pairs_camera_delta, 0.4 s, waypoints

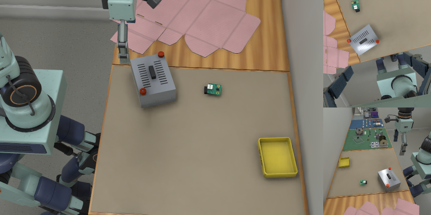R -90 -178 1206, 2 57 82, -6 82 -57, 138. Base. Camera 1176, -1 -57 -82

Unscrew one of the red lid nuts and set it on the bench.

position x=+1 y=+0 z=+0 rotation rx=+0.0 ry=-0.2 rz=+0.1 | base forward=+62 left=-14 turn_left=+0.0
